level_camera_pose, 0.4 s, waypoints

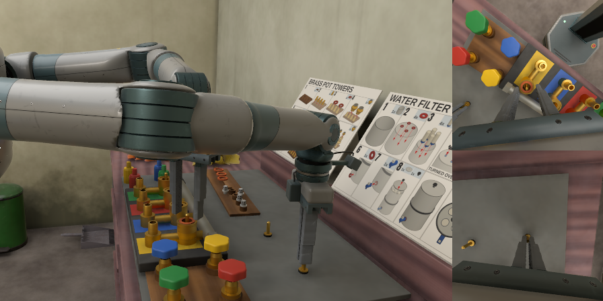R 174 409 756, 0 100 0, 9 0 -100, 7. L -70 350 830, 0 100 0, -87 0 48, 45. Base. Camera 1277, 1 25 97, 100 -4 0
R544602439500600500509500400007 L482587457500600500413500548045 B500500500

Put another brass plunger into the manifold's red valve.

R541593441500600500509500400000 L486584480500600500411500547049
